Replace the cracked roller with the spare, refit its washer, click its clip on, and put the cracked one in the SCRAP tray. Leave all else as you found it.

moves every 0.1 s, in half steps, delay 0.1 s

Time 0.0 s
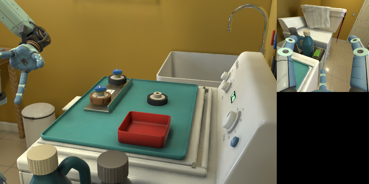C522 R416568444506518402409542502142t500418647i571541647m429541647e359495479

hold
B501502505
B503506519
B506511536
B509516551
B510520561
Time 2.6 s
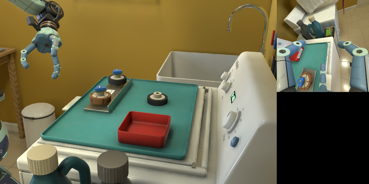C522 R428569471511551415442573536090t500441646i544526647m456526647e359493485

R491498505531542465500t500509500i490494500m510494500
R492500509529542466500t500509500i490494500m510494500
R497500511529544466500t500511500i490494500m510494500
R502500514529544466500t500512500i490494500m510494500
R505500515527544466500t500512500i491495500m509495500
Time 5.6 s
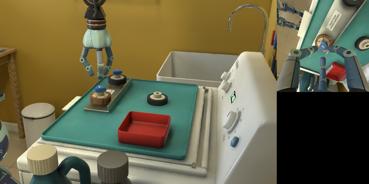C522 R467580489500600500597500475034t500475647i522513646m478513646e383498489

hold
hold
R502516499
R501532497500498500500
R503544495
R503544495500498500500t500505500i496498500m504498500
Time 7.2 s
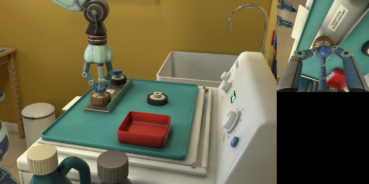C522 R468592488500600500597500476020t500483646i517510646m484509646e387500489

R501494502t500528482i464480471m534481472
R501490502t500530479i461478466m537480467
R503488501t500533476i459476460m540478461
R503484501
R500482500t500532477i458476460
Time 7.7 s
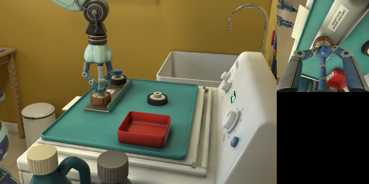C522 R468592488500600500597500476020t500484646i517510647m484509646e387500489

R500482500
R500486500500500500500
R500488500
hold
hold
R500494500
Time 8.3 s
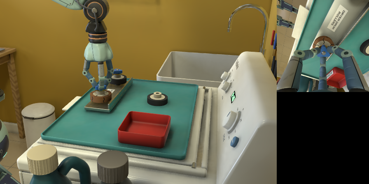C522 R468591488500600500597500476020t500485645i518510647m485509646e386500489

R500500500t500525484i465480472m533482473
R500502500t500509496i486492493m513493493
R501502502t500499500i501500500m499500500
Rt500497500i503502500m497502500
Rt500496499i505503500m496503500
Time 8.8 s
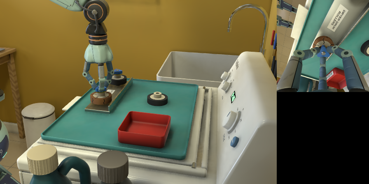C522 R468592488500600500597500476022t500482646i518510647m483509647e387500489

Rt500491500i508505500m492505500
Rt500491501i505503500
R500502500t500494501m496502500
hold
hold
R499500498504500501500
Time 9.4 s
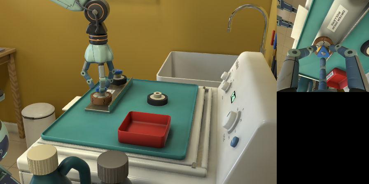C522 R468592488500600500597500476040t500472646i525514647m476514647e387500489

R499502498511500503500
R501502497514500506500
R501502497516500505500
R501504497518500505500
R499502498516500505500
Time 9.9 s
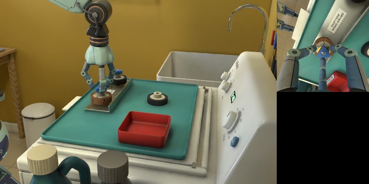C522 R468592488497599510597505476040t500472646i525514647m476514647e389501488

R499502498514500504500
R502502499509500501500
R502500499504500501500
R500500500
hold
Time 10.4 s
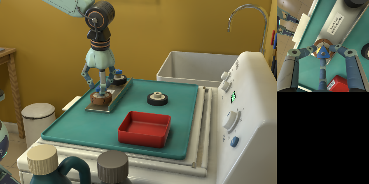C522 R468593488494598520597511478040t500472646i525514647m476514647e392502486

hold
Rt500505500i496498500m504498500
hold
Rt500505500i496498500m504498500
Rt500505500i495497500m504497500
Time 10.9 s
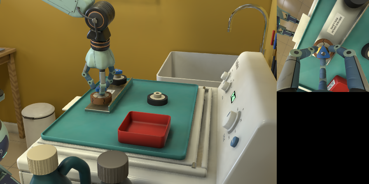C522 R468593488494598520597511477033t500477646i522513647m478513647e392502486

Rt500505500m500499500
Rt500505500i495497500m500500499
Rt500505500i495497500m500500499
Rt500506497i492495496m510495496
Rt500519489i475486483m527484484
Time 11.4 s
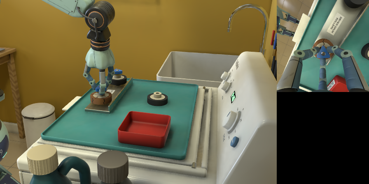C522 R468593488494598520597511477025t500482647i517510647m478512646e391502486

Rt500525484i468482475m534481477
Rm531483480
Rt500525485i467482475m531484480
Rt500526484i466482473m531484479
Rm532484479
hold
R500500500503500501500
Rt500527483i465481471m533483478
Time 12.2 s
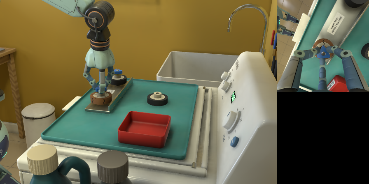C522 R468593488494598520597510477020t500484646i517509646m482509645e391502486

Rt500527482i464481470m534483477
Rt500528481i463480468m534483475
Rt500529480i462480467m535482474
R500498500504500501500i462479466m536482474
R500496500507500502500t500530480i461479465m536482473
R500496500507500502500t500532477i459477460m539480469
R500494500507500502500i458477459
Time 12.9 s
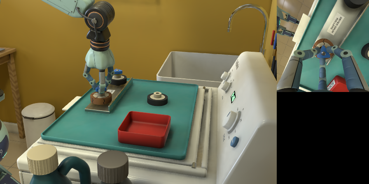C522 R468593487494597522597511478020t500484645i517509647m482509645e392502486

hold
R502494499507500502500m538483470
R503496497509500503500i461474460m535487474
R503498495511500503500m537489473
R503498495511502503500i463472460m539489471
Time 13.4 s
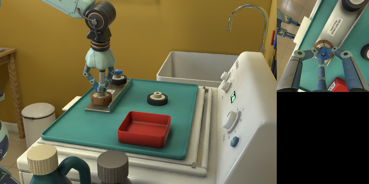C522 R468592488492596527597514479017t500486644i514512646m483504644e393503485

R503498495509502503500
R503498495509500503500i463472460m541490471
hold
R501496497504500501500i462471459m541491471
hold
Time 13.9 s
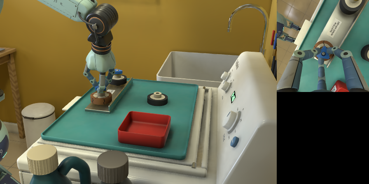C522 R468592487490593534596518479017t500486644i515511646m483504644e395504483

hold
R502498499497498499500t500529480i465472463m539494474
R502498499493498498500t500524486i470474472m534498482
R500498500493500498500t500520488i474475476m530502486
R501500502493500498500t500518490i476477479m526503489
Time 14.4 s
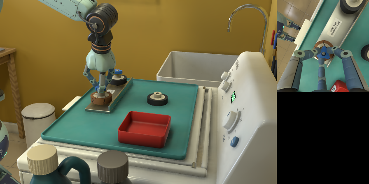C522 R468592487490594532596517479017t500485645i516510646m484505644e395504483

R501502504492500496500t500516491i475481481m522502491
R502502506492500496500t500515492i474487483m516497493
R502502506493500498500t501513494i473494486m509490495
R504504507493498498500t501510495i479495490m507492496
R502504506491498499500t500503498i493498497m503498498
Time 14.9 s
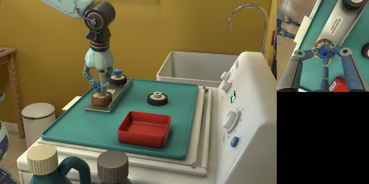C522 R468592487493596526597513478019t500486644i521501645m490516644e392503485

R502504506493500498500t500500499i502499500m502502499
R501504504495500497500t500497500i504500500m500503499
R501504504t500496500i505501500m498504500
R501504504500500500500t500491501i504507500m492502501
Rt500490502i501509501m490501503
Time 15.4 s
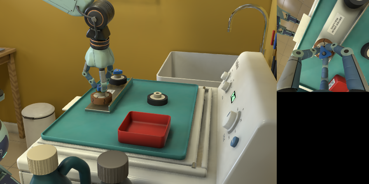C522 R468592487494598520597510478025t500482645i524502646m487517644e391502486

Rt500492502i499508501m487499503
Rt500497501i498505501m487501504
Ri499503500m486501503
Rm486500504
Rm485500504
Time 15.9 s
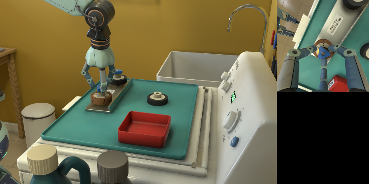C522 R469592488494598521597510478036t500473647i524512647m482515644e391502486

Rm485500504
R499504498498500501500m494500502
R500500500491500499500m505499499
R499498503486500496500m508499498
R499498503484500495500m507499499
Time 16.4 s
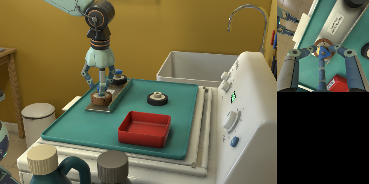C522 R468592488495598518597509477042t500473647i523513646m470514648e391502486

R499498503482500495500
R499498503484500495500m502500500
R501498502486500496500
R501498502489500497500
R501498502493500498500
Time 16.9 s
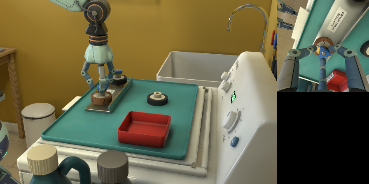C522 R468592488499600503597502476038t500473647i524513646m477513647e387500489

hold
hold
hold
R500502500500494500500
R500502500500488500500
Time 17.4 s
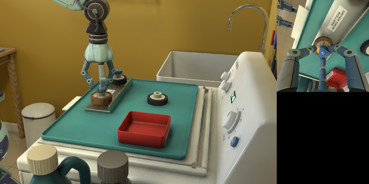C522 R468592488500600500597500477038t500473647i524513646m477514647e387500489

R500500500500486500500
R502500499500486500500
R502500499500486500500
R502500499500486500500
R500500500500486500500
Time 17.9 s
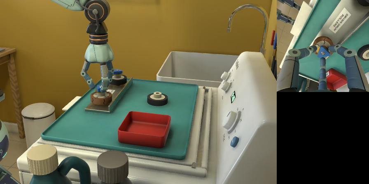C522 R469592488500600500599500490038t500473647i524513646m477514647e387500489

R500500500500486500500
R502500499500486500500
R502500499500486500500
R500500500500486500500
R500500500500486500500t500505500i496498500m505497500
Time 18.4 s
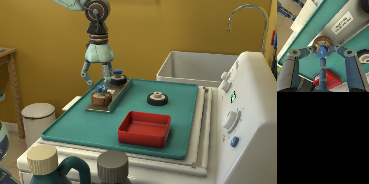C522 R469592488500600500600500503038t500473647i524513646m477514647e387500489

R502500499500486500500
R502500499500490500500t500505500i496498500m505497500
R500500500500494500500t500505500i496498500m505497500
Rt500505500i496498500m505497500
Rt500505500i496498500m505497500
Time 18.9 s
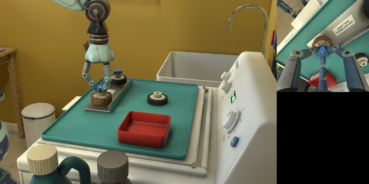C522 R469592488500600500599500513025t500479647i519511647m483510647e387500489

Rt500499500i496498500m501499499
Rt500504498i496498498m506496497
Rt500510495i489494494m513492493
R500496500t500513495i487493493m515492492
R499478498t500511495i489493494
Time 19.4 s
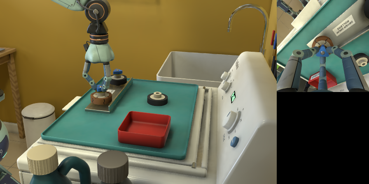C522 R469592488500600500599500513021t500481646i516510646m484509647e387500489

R500462494m513493493
R493460471
R486472444t500510496
R483502426
R480534416
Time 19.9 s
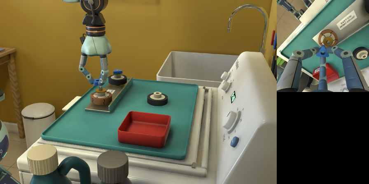C522 R467584479500600500599500513020t500481646i516510646m485509647e384499488

R481558422i489492494m513492493
R486566435
R489570459t500512495i488491493m514491492
R494568481t500513494i486491492m516491491
R499552496t500514494i485491492m517490491
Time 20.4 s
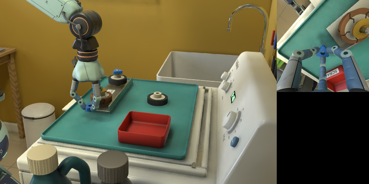C522 R463600463500600500599500513020t500481647i516509646m485509647e387500484

R500534500t500512495i488492494m514492493
R498516501t500509496i490493495m511493494
Rm512493494
hold
hold
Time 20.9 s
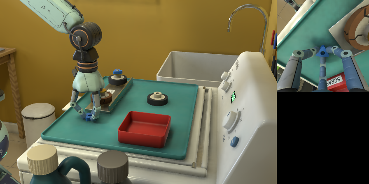C522 R463607462500600500599500513020t500481647i516509646m485509647e390502483

R501502502t500507497i492495496m509495496
Rt500503499i497498499m503498499
R500500500t500499500i501501500m499501500
R500494500t500497500i503501500m497502500
R502478499t500495500i504502500m496502500
R502460499t500483499i515509499m485509499
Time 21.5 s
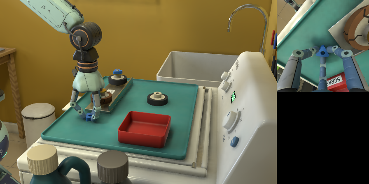C522 R463607463500600500599500513024t500479647i518510646m483510647e390502483

R499440504499500498500t500474499i523514500m476514499
R498428513500500494500
R496430535500500485500t500488500i512507500m487507500
R493442557498500475500
R491454570499500469500
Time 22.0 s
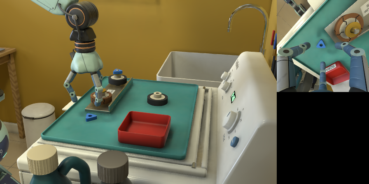C522 R463591466506600500599494512077t500453646i540523646m460523646e381498486

R491466572499500469500
R494476567499500471500
R495482558500500475500
R495486544500500481500
R497490530500500487500
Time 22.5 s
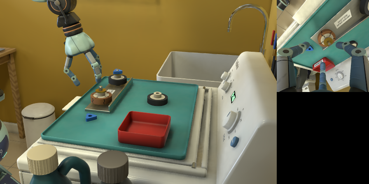C522 R462582484532595498594468513080t500452646i541524646m458524647e360493490

R499496515
R501500504501498497500
R500500500
R499500498500500500500
R500500500
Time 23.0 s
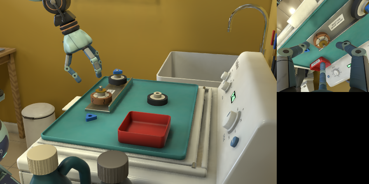C522 R462581488538592498592462513080t500452646i541524646m458524647e356492490

hold
R500500500
hold
R500502500
R506508498500500506500
R510516499500500515500
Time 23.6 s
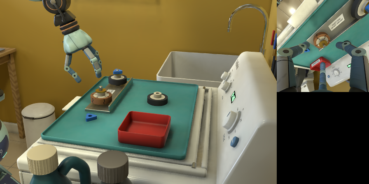C522 R462581488538593498592463513080t500452646i541524646m458524647e356493490

R518524498501500523500
R523532499503500528500
R525540498501500531500
R523546499501500531500
R520550498502500527500
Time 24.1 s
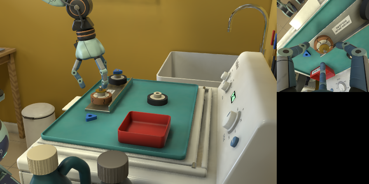C522 R466589488514599499598486513080t500452646i541524646m458524647e374495489

R516552497500500521500t500505500i496497500m504498500
R510544499500500515500
R504532501t500505500i496497500m504498500
R500516500t500505500i496498500m505498500
Rt500500501i499500500m505497500
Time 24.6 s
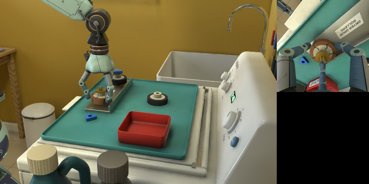C522 R469601488500600500599500513072t500456647i538522646m462522647e390501489

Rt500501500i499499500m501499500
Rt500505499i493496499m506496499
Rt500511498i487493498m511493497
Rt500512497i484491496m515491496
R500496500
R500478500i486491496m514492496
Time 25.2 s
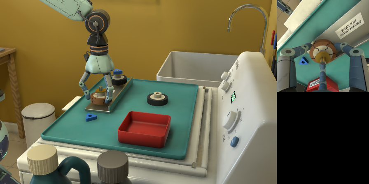C522 R469601488500600500599500513068t500458646i536521646m464521647e390501489

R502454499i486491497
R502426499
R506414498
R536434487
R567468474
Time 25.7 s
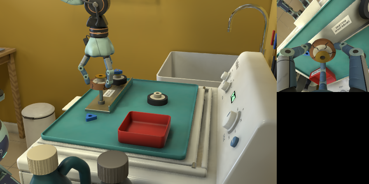C522 R470584487501600500599499513067t500457646i536520646m464522646e386499489

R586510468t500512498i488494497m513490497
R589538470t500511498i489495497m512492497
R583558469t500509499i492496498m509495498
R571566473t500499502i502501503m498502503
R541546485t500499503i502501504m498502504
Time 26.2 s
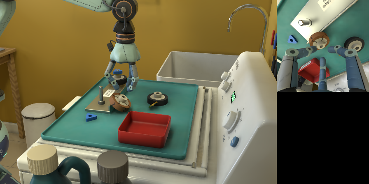C522 R492591479500600500599500513031t500474644i520511643m481511642e405511486

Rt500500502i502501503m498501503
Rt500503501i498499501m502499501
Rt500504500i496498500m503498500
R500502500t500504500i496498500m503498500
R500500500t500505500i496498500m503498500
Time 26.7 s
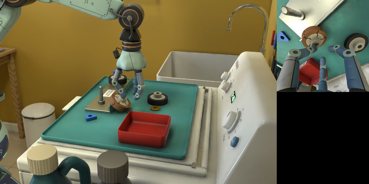C522 R495595478500600500599500513032t500475646i521512646m480512646e411515486

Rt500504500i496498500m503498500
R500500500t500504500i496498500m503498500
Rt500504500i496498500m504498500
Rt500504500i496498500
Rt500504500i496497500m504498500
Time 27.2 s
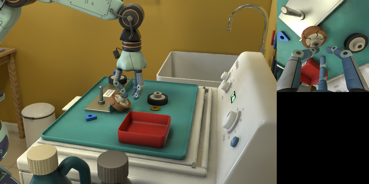C522 R496595478500600500599500513020t500481646i515509647m484509646e411515486

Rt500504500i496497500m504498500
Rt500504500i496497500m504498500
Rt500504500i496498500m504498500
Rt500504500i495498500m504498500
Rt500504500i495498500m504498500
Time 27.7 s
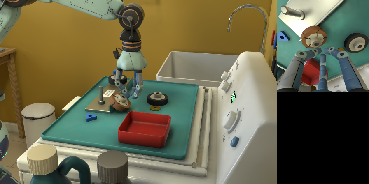C522 R495595478500600500599500513007t500488646i509505647m490506646e411515486

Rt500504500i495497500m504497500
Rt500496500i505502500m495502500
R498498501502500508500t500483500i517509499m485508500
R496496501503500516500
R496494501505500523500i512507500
